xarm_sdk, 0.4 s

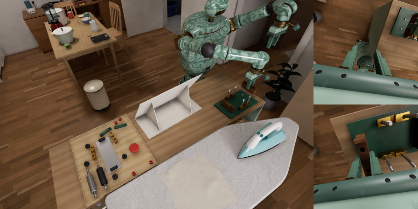R 605 -66 113, -1 1 -100, 2 -100 -1, 19. L 526 140 305, 0 -1 -100, 0 -100 1, 41. Base. Camera 1088 -981 889, -63 30 -72, 50 87 -6
right.set_servo_cartesian([605.4, -65.5, 112.9, -179.6, 0.3, 1.2])
right.set_gripper_position(145)
left.set_servo_cartesian([526.3, 139.8, 305.3, 179.7, 0.0, 0.2])
left.set_gripper_position(315)
base.move(0.0, 0.0, 0.0)

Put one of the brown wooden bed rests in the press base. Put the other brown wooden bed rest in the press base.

right.set_servo_cartesian([604.5, -64.8, 69.2, -179.5, 0.2, 1.3])
right.set_gripper_position(0)
left.set_servo_cartesian([526.2, 139.9, 305.3, 179.7, 0.0, 0.2])
base.move(0.0, 0.1, 0.0)
